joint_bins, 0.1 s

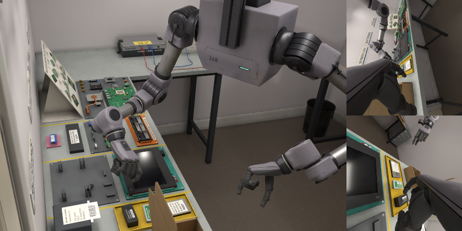R joints -2 21 94 -116 74 72, 424 -183 87, 42 8 -90, -9 99 5, 28, tips 15 19 109, 24 81 116, 5 43 74, -11 40 66, -27 38 59. L joints -44 53 123 -102 30 77, 268 230 136, 58 0 -82, 0 100 0, 49, tips 15 -3 125, 24 -90 126, 5 -43 75, -11 -40 67, -27 -38 60. Torso joints 546. Base. Camera 1200 551 978, -71 -49 -51, -59 80 5

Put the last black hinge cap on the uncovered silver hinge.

132 133 118 137 129 119 49 128 128 128 128 125 128 128 128 128 128 128 128 128 128 128 128 128 128 128 128 128 130 128 128 128 128 128 128 128 128 128 128 128 128 128 128 128 128 128 128 128
